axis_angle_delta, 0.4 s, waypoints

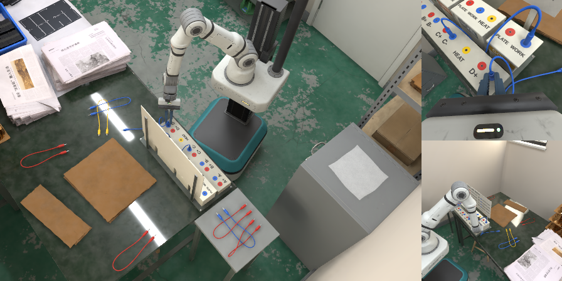R 480 -162 71, 54 35 -77, 54 -84 0, 11. Base. Camera 1410 468 1888, -46 -19 -87, -54 84 10

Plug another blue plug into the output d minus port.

position: -0.8 -0.5 2.0; rotation: -0.05 0.43 -0.90 0.6; gripper: 2.5
